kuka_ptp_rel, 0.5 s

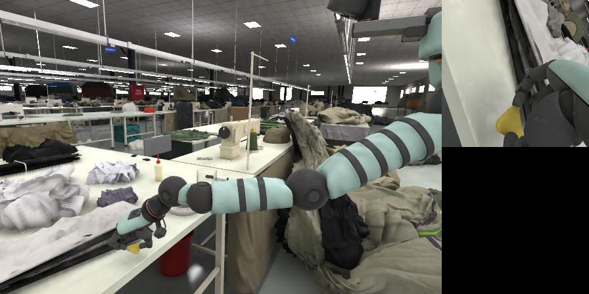R joints -28 52 40 21 -48 -30, 717 290 29, 22 -26 -94, 86 51 6, 20, tips 16 22 108, 23 69 109, 5 45 64, -12 42 57, -28 39 52. Torso joints 150. Base. Camera 210 731 453, 46 -87 -20, -88 -47 2

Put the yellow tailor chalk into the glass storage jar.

PTP_REL {A1 1.27, A2 -1.43, A3 4.56, A4 -0.05, A5 -2.95, A6 -1.60}
GRIP(4.5)
